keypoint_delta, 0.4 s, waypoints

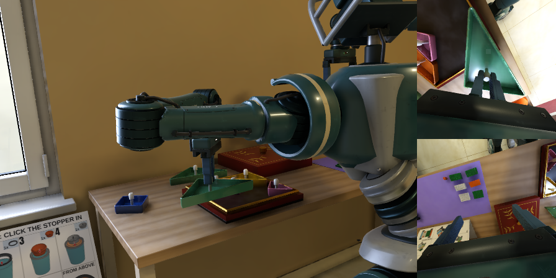R 463 84 1277, 0 100 0, -88 0 -48, 110. L -15 291 913, -1 100 -1, -29 -1 -96, 14. Base. Camera 404, -1 20 98, 100 6 0

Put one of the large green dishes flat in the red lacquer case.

R500500500500500500500500500 L620512577505500513498499486 B500500500
